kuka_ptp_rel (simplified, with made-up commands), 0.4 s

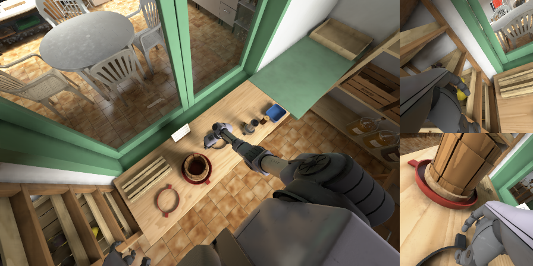R joints 10 13 52 57 -64 -102, 375 -285 22, 1 2 -100, 30 95 2, 21, tips 15 22 124, 23 72 125, 5 43 74, -11 40 66, -27 38 59. L joints -54 14 138 -27 -48 51, 230 349 319, 16 8 -98, -89 -42 -17, 34, tips 15 -12 124, 23 -80 125, 5 -43 74, -11 -40 66, -27 -38 60. Torso joints 723. Base. Head -41 68. Camera 203 -38 1010, 28 -25 -93, -66 -75 0

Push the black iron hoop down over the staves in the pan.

R: PTP_REL {A1 1.08, A2 -0.12, A3 -2.54, A4 0.41, A5 0.70, A6 -1.47}
R: GRIP(14.1)
R: SET_thumb({thumb_x 0.3, thumb_y 6.2, thumb_z -0.2})
R: SET_index({index_x -0.3, index_y -6.0, index_z -0.2})
L: GRIP(34.3)
